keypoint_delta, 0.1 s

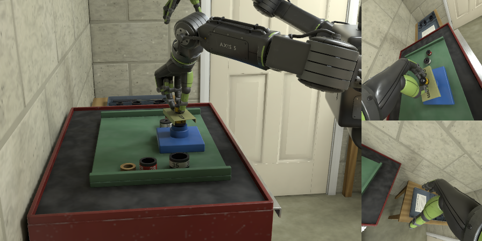R 11 159 1494, 0 100 0, -99 0 17, 96, tips 15 -12 123, 21 106 124, 4 106 125, -13 107 122, -28 104 102. L -5 318 1054, 0 100 -1, 43 -1 -90, 20, tips 15 -30 124, 24 -64 125, 6 -65 125, -10 -42 57, -22 -42 52. Base. Camera 431, 0 32 95, 100 0 0

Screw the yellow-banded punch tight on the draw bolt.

R500500500 L500501500509500513491499489t500500500i500501500m500500500r500499499l500500500 B500500500
